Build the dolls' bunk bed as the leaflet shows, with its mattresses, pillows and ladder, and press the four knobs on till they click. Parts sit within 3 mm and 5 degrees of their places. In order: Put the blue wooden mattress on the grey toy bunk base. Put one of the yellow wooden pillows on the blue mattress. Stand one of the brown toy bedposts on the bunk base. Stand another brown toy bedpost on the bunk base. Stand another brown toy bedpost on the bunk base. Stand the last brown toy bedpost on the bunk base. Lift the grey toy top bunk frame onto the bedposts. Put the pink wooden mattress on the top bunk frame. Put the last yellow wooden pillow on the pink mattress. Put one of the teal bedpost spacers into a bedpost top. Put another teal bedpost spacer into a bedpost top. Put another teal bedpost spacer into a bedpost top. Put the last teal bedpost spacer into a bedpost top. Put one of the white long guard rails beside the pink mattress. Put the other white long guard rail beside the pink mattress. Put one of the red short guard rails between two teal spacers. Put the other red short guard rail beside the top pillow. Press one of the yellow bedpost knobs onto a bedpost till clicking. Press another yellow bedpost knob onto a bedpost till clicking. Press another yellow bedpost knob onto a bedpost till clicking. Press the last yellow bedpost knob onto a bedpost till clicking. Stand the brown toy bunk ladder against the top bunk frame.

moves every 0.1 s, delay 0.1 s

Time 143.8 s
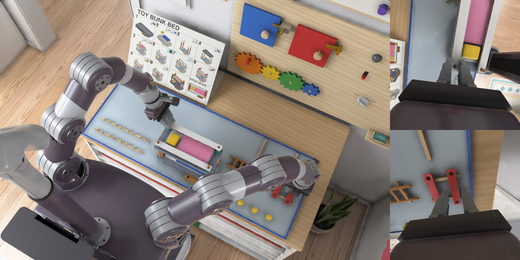C565 R589862352499600499588500452032e545754335 L472824409534592482453500412020e427712391

L499513500
L499510500
hold
hold
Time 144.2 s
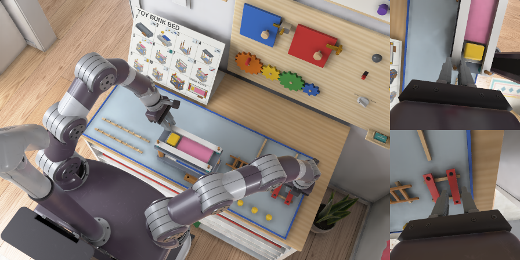C565 R589862352499600499588500452032e545754335 L472829409534592482453500412020e429716393

L498499499
hold
hold
L499500500500500499510
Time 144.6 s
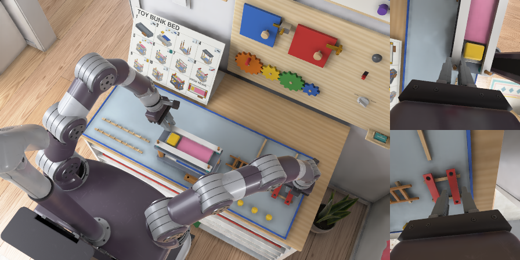C565 R589862352499600499588500452032e545754335 L472829409534592482453500412020e429716393

hold
hold
hold
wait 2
L489493504503501502500
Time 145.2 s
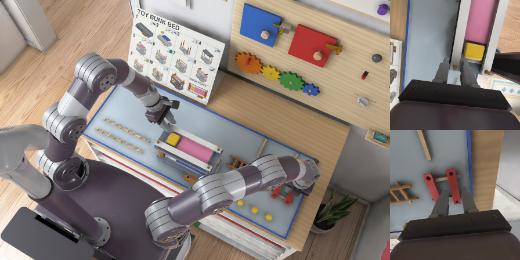C565 R589862352499600499588500452032e545754335 L472830409534592482453500412030e429716393

L477489511506503503500
R498498500 L461492518508504505500
L448497524510505508500
L440502527510506511500
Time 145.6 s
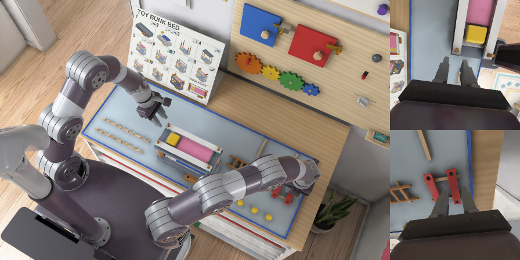C565 R589862352499600499588500452032e545754335 L460827415529595489449505414030e424712393

L438505527509506512500
L439507526507506513500
L441508525506505513500
L448509521504504513500
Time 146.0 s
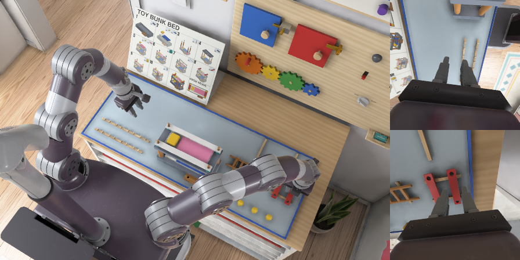C565 R589862352499600499588500452032e545754335 L436829426513599498441506420030e415710396

L457509517502503512500
L470509512501502508500
L481508507500501504500
L490505503500501502500
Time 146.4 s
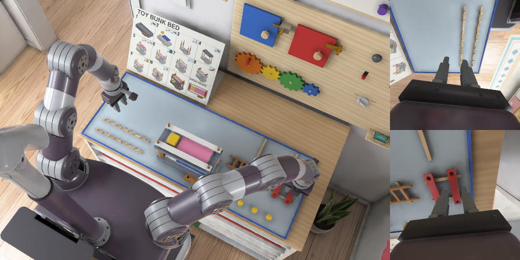C565 R589862352499600499588500452032e545754335 L421832433501600500437501422030e410713402

hold
hold
hold
R499505500
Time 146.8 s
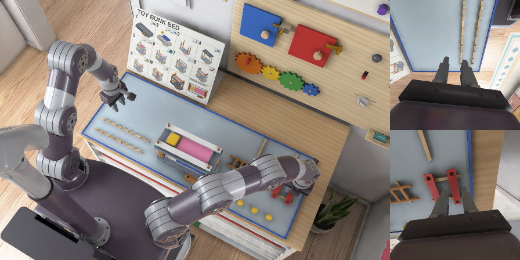C565 R589862352499600499588500452032e545754335 L419833434500600500437500423030e410714403

R499512500
R499513499
R499510499
R499506499
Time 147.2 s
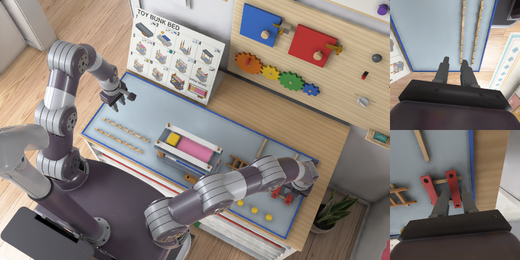C565 R589867352499600499588500452032e546757335 L419833434500600500437500423030e410714403

R499502500
R499500500
R499500500501500500476
hold
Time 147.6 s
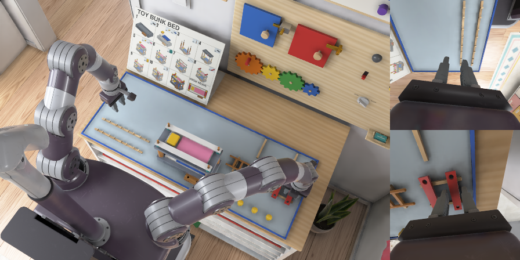C565 R589868352499600499588500452032e546759335 L419833434500600500437500423030e410714403

R499499500500500500500
hold
hold
hold
R495486500500496500500
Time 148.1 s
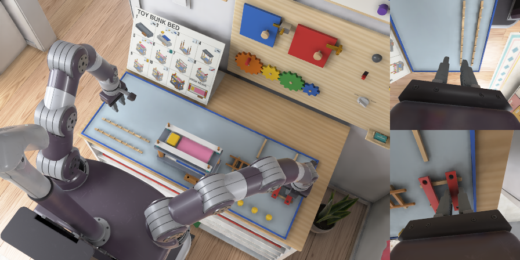C565 R589868352499600500588501452019e546759335 L419833434500600500437500423030e410714403

R490473502500490500500
R481465504500481500500
R473464506500473500500
R470467508500469501500
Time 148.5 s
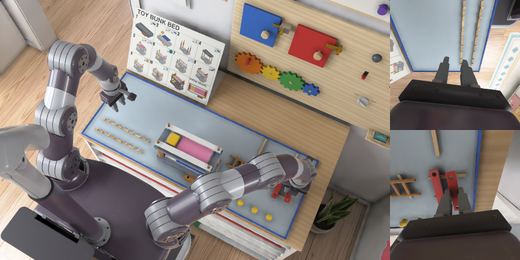C565 R585860353500600500594500466019e543750336 L419833434500600500437500422030e410714403

R469472508500468501500e484467506 Le500500499
R469476507499467501500
R469478507499467501500
R469480508500467501500
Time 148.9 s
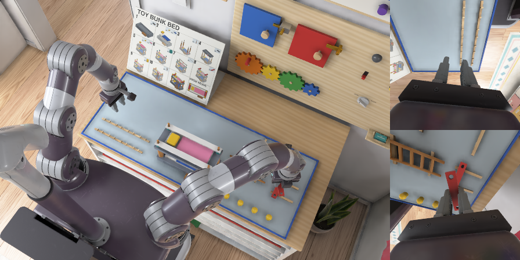C565 R574849356500600500600500505019e536735338 L419833434500600500437500422030e410714403

R470480508500467501500
R470482507500467501500
R470483507500467501500
R470483507500467501500
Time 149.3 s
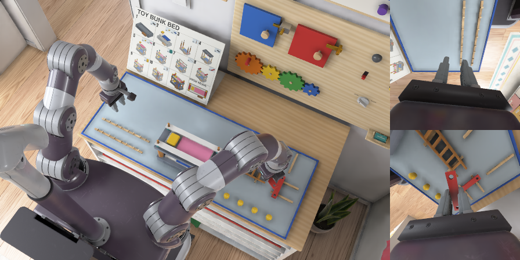C565 R562841360500600499586500551019e527725340 L419833434500600500437500423030e410714403

R470484507500467500500
R470485507500467500500
R471485507500467501500
R472485507500467501500
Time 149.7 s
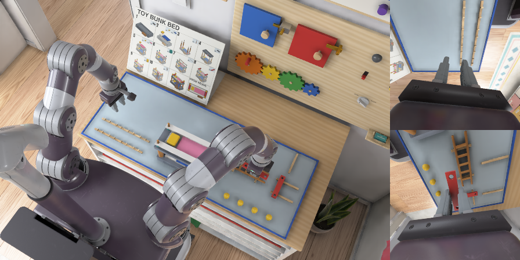C565 R549834364500600500548500588019e518718340 L419833434500600500437500423030e410714403

R472486507500467501500
R472486506500467501500
R472486506500468501500
R472486506500468501500
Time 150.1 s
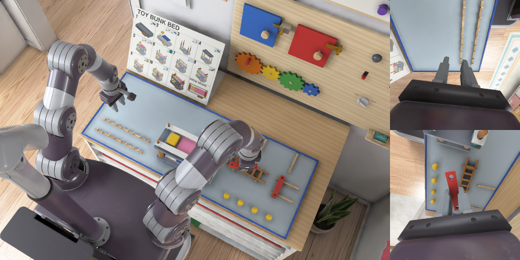C565 R538828367500600500502500600019e510712341 L419833434500600500437500423030e410714403

R472487506500467500500
R472488507500467500500
R473488507500467501500
R474489506500468501500
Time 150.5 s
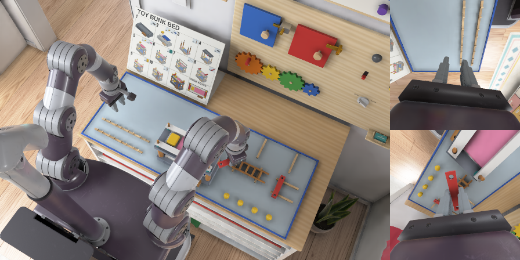C565 R526823370500600500456500590019e502708340 L419833434500600500437500423030e410714403

R475490506500469501500
R477492505500472501500
R481494504500477500500
R487498502500484500500
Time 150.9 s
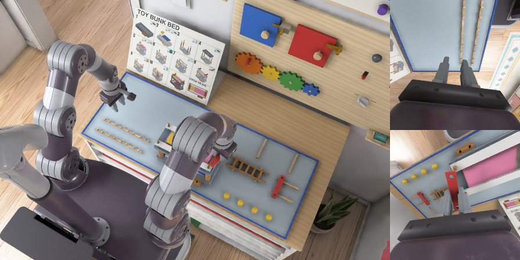C565 R516819373500600499422500563019e495705339 L419833434500600500437500423030e410714403

R491501501500489501500
R495501500500494501500
hold
hold
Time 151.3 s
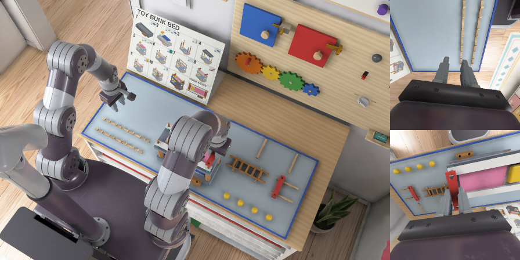C565 R512819374499600499412500548019e493705339 L419833434500600500437500423030e410714403

hold
hold
hold
R501499499
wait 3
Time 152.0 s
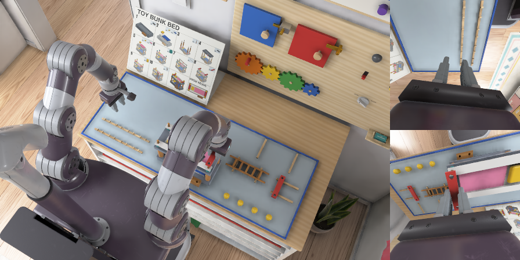C565 R513819374499600499412500548019e493705339 L419833434500600500437500423030e410714403

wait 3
R500505499
R500510500
R499511500
R499509499501499499500
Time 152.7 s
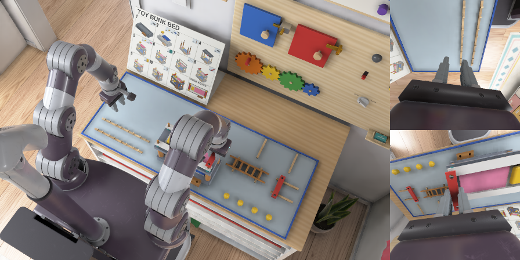C565 R513822374499600499412500548019e494706341 L419833434500600500437500423030e410714403

R500507499
R500506499500500500500 L499499499
hold
R500501499
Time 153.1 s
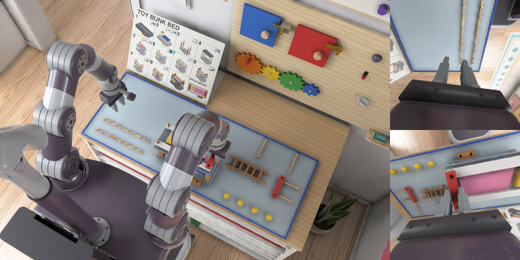C565 R513825374499600499412500547019e495708343 L419833434500600500437500423030e410714403

hold
hold
R499503499
R499507499
R500508499
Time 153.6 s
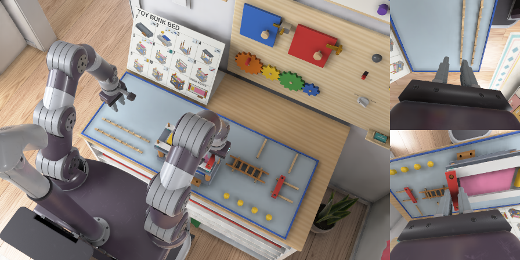C565 R512826374499600499412500547019e496708344 L419833434500600500437500423030e410714403

R500506500
R500503499
hold
hold
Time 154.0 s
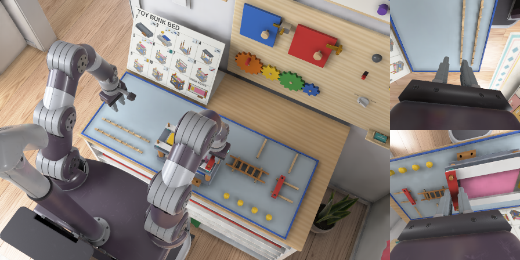C565 R513828374499600499412500547019e497710345 L419833434500600500437500423030e410714403

hold
R500499500500500500511
hold
hold
